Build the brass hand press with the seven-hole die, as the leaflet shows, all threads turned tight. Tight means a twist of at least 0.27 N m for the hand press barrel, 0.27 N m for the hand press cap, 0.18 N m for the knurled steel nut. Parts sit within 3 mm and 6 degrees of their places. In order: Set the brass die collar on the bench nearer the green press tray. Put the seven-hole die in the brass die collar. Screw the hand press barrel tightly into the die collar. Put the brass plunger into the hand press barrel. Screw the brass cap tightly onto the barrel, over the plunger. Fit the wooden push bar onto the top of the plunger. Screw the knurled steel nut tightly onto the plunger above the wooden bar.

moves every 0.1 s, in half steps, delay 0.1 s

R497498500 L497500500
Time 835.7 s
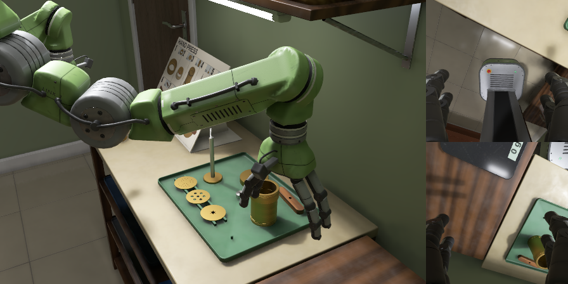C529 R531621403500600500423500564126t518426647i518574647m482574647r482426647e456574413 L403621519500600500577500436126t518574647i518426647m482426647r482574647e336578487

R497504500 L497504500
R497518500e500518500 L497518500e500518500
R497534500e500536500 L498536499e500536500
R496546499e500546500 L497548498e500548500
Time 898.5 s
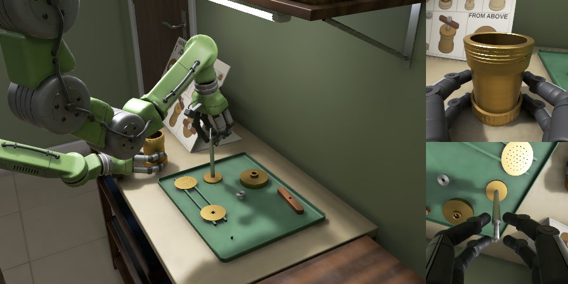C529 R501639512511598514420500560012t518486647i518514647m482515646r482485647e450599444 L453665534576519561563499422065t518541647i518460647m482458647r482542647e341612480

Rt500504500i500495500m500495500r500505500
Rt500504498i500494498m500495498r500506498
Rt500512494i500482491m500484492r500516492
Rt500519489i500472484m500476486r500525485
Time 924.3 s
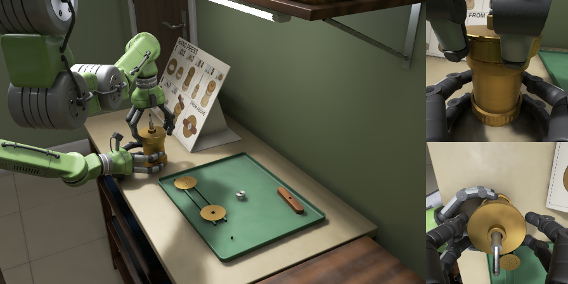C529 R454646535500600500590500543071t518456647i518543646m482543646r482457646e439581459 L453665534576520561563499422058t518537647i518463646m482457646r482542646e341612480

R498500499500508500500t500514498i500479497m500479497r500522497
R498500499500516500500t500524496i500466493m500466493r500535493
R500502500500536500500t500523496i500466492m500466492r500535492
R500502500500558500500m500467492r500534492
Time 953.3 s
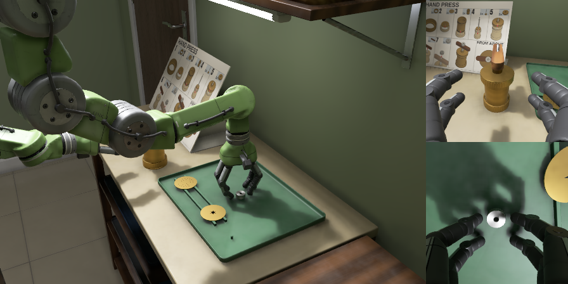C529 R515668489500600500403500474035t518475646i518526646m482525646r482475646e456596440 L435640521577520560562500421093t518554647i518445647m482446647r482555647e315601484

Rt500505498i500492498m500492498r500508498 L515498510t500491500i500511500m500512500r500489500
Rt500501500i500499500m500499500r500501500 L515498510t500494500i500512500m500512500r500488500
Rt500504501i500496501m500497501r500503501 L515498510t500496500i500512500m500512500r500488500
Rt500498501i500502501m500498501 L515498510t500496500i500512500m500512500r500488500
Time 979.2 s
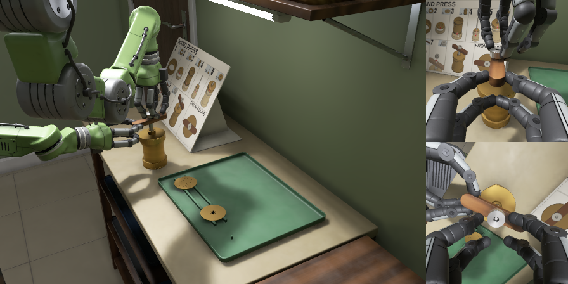C529 R457629535500600500522500597033t518475646i518524646m482520645r482480645e441588462 L443640527577519560562500421016t518516646i518484646m482494642r482505642e322605479

R500498514500392500500 Li501526488m500513493r500487493
R497498515501390498500m500502501 Lt500483492i501525488r500488493
R494498513501390498500 Li501525488
R489498512500390500500r500499500 Lr500488494
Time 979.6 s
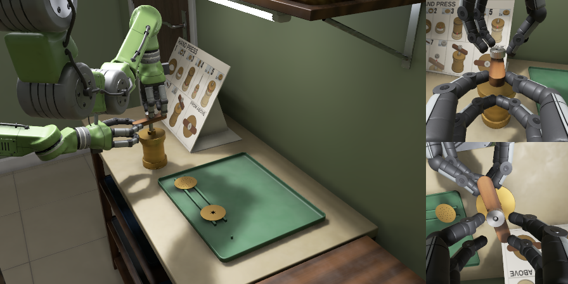C529 R457629538500600500447500585031t518477646i518524646m482523647r482477647e441584464 L443640527577519560562500421016t518516646i518484646m482494642r482505642e322605479

R487498508500392500500
R485498507500392500500 Lt501482492i501526488m500514493r500486493
R485500504500390500500
R484498501500390500500
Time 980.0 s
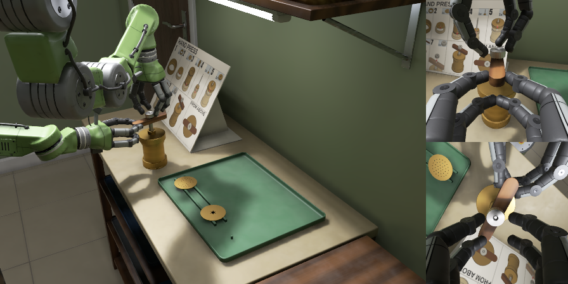C529 R454629540500600500402500522031t518477646i518524646m482523647r482477647e440581466 L443640527577519560562500421016t519516646i518484646m482494642r482505642e322605479

R483498496500392500500
R483498493500392500500
R484500491500392500500e494482488 Le500502500
R486498488500390500500e493482485 Li501526488m500513493r500487493
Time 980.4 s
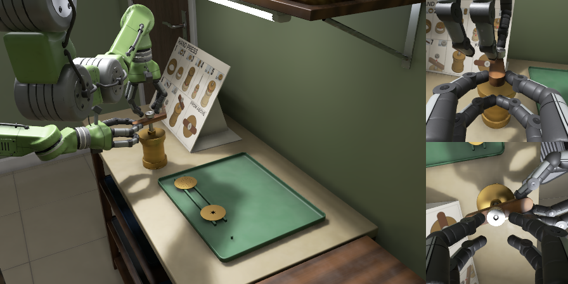C529 R451628539500600500416500446031t518477646i518524646m482523647r482477647e439578464 L443640527577520560562500421016t519516646i518484646m482494642r482505642e322605479

R489500485500390500500
R491498484500390500500
R493500483500390500500
R495498482500392500500
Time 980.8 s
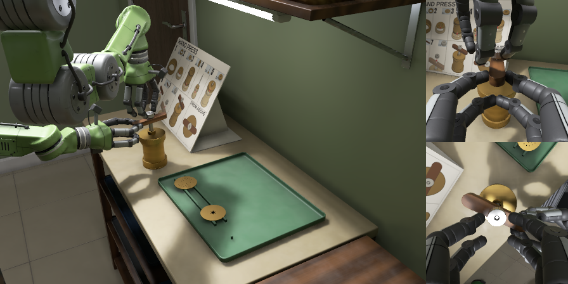C529 R449628537500600500479500402031t518477646i518524646m482523647r482477647e438575461 L443640527577519560562500421016t519516646i518484646m482494642r482505642e322604479

R501500481500392500500 Lt499483492i501525488
R505498482500390500500 Li501525488
R507498483500390500500 Li501525488
R509500484500390500500 Lt500482492i501526488
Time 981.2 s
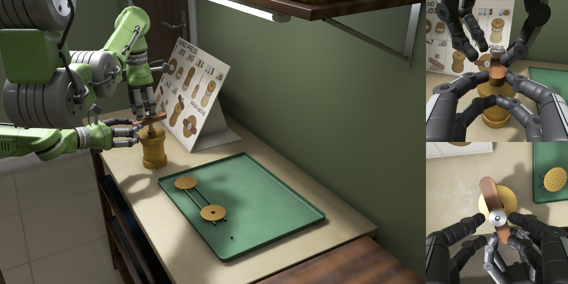C529 R449628533500600500555500416031t518477646i518524646m482523647r482477647e438573457 L443640527577519560562500421016t518516646i518484646m482494642r482505642e322604479

R512500486500390500500 Li501526488m500514493
R514498490500390500500 Li501526488
R516498491500392500500e505496496
R516498494500394500500e504502498
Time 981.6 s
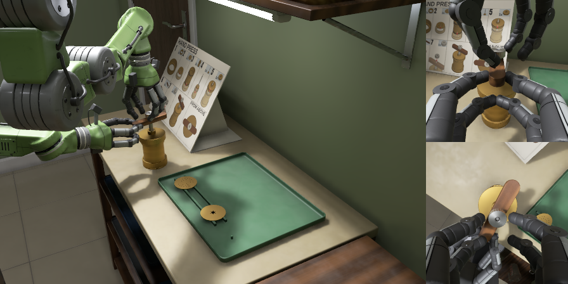C529 R452629531500600500598500480031t518477646i518524646m482523647r482477647e438570456 L443640527577519560562500421016t518516646i518484646m482494642r482505642e322605479

R512498496500406500500
R510498500501426498500 Li501526488m500513493
R506500499500458500500 Li501525488
R501498498500484500500
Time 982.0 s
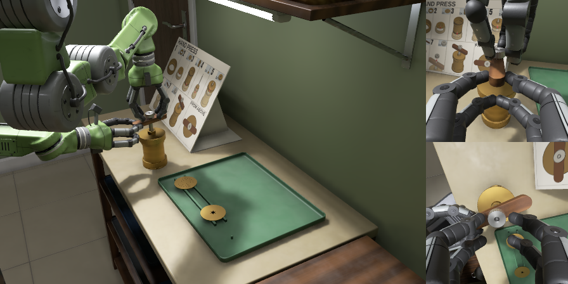C529 R455629531500600500595500532031t518477646i518524646m482523647r482477647e439570456 L443640527577520560562500421016t518516646i518484646m482494642r482505642e322605479

hold
R500498497
Rt500502500i500498500m500497500r500503500
Rt500504500i500496500m500495500r500505500
R501500498i500496500m500495500
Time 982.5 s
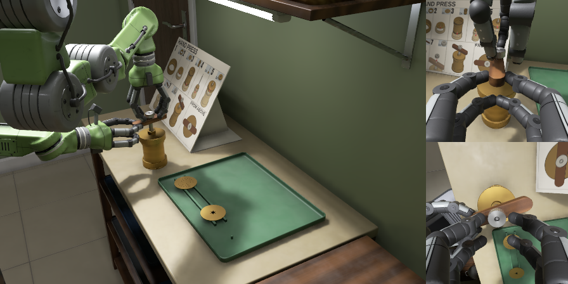C529 R455629531500600500594500534027t518479646i518522646m482521647r482479647e439569456 L443640527577519560562500421016t518516646i518484646m482494642r482505642e322605479

Rt500504500i500496500m500495500r500505500
R500500497500502500500t500504500i500496500m500496500r500505500
R498500496500506500500t500499500i500496500
R497500498500514500500t500504499i500494498m500494498r500506498
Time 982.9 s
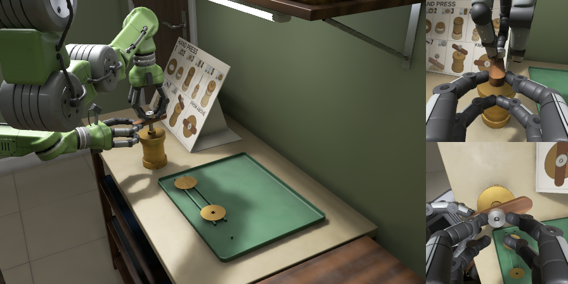C529 R455629531500600500595500532022t518481647i518519647m482516647r482484647e439570456 L443640527577520560562500421016t518516646i518484646m482494642r482505642e322605479

R494502498500536500500t500513495i500482492m500483492r500516492
R490504498500560500500t500521491i500472486m500473486r500526486
R485504497500584500500t500522490i500470485m500476486r500524487
R484504499500602500500t500523490i500469485m500480489
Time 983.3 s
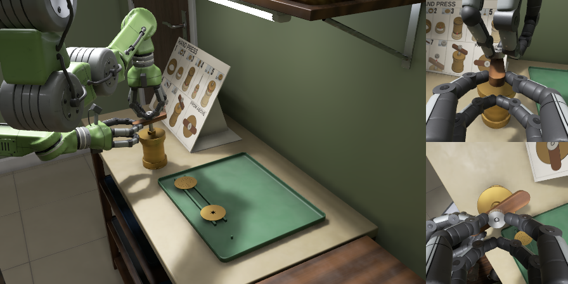C529 R453629531500600500600500493018t518483646i518517645m482505642r482494642e439572456 L443640527577519560562500421016t518516646i518484646m482494642r482505642e322605479

R483504503500610500500t500522490
R484502506500612500500
R487502508500612500500
R489504512500612500500
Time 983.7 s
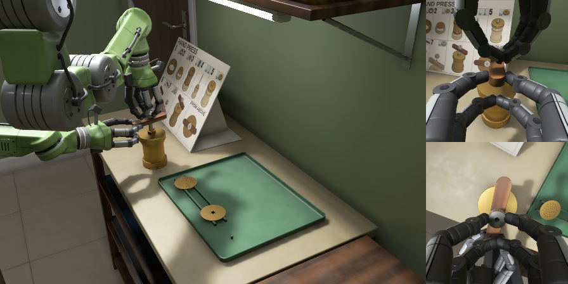C529 R450629533501600500564500423018t518483646i518517646m482505642r482494642e438576457 L443640527577519560562500421016t518516646i518484646m482494642r482505642e322605479

R492502514500612500500
R494502515500612500500t500520491i500470486m500482490r500518491
R497502515502612501500
R500502514502612501500
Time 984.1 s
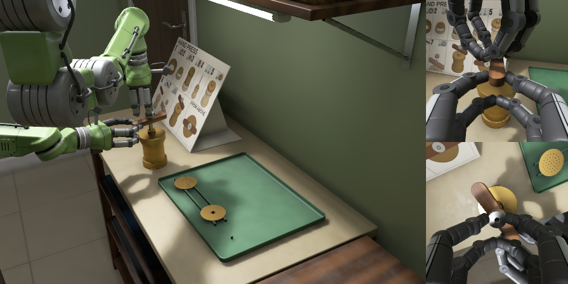C529 R449629536501600500489500401018t518483646i518517646m482505642r482494642e438579461 L443640527577519560562500421016t518516646i518484646m482494642r482505642e322605479

R504502515500612503500
R507502515500612503500t500519492i500471487m500483491r500517491
R509502511500612500500i500472487
R513502509500610500500r500516491
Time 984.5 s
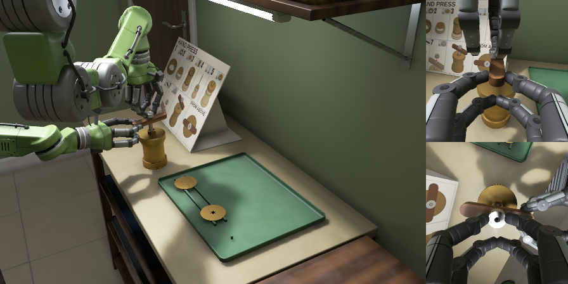C529 R451629539500600500421500439018t518483646i518517646m482505642r482495642e439582464 L443640527577519560562500421016t518516646i518484646m482494642r482505642e322605479

R514502508502612501500m500484491
R515502503502612501500t500518492
R516504499500612500500i500473488m500484492r500515492e506508502
R517504497500612500500
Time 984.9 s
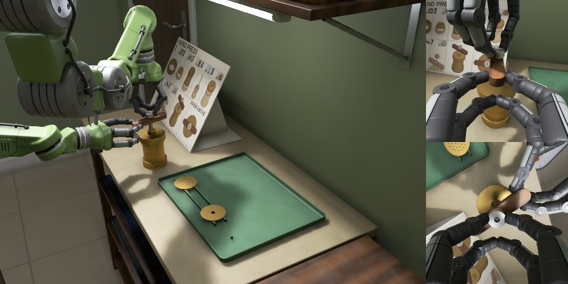C529 R454629540500600500401500514018t519483646i518517646m482505642r482495642e440584466 L443640527577519560562500421016t518516646i518484646m482494642r482505642e322605479

R515502493501612498500
R514502490501612498500
R511504488500612500500
R510504485502612501500
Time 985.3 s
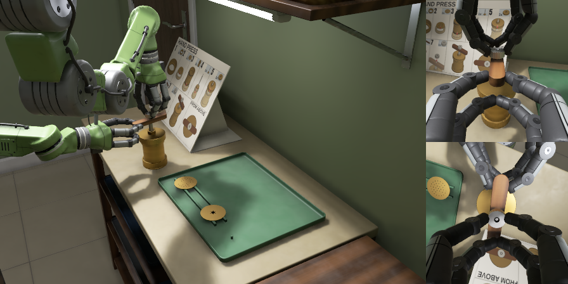C529 R456629538501600500434500575018t519483646i518517646m482505643r482495642e441586466 L443640527577519560562500421016t518516646i518484646m482494642r482505642e322604479

R507504483502614501500
R504502483500614500500
R500502483500612500500
R497502483501608498500
